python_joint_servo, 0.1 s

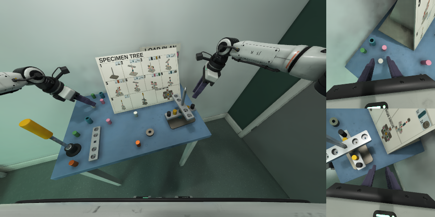R joints 95 30 -106 62 -68 70 -48, 610 -183 892, 6 25 -97, 97 -25 0, 36. L joints 96 63 -115 75 -70 49 -27, 584 424 848, 36 -22 -91, -52 -86 0, 46. Torso joints 342. Base. Head 0 50. Camera 147 0 1307, 65 0 -76, 0 -100 0
right.servo_j([1.663, 0.523, -1.849, 1.076, -1.191, 1.228, -0.846])
right.gripper.move(0.036)
left.servo_j([1.671, 1.105, -2.004, 1.308, -1.228, 0.853, -0.475])
left.gripper.move(0.046)
torso.move(0.342)
base.move(0.000, 0.000, 0.000)
head.move(-0.001, 0.870)

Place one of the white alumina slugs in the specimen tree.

right.servo_j([1.664, 0.524, -1.849, 1.077, -1.191, 1.228, -0.846])
left.servo_j([1.635, 1.093, -2.001, 1.291, -1.221, 0.822, -0.489])
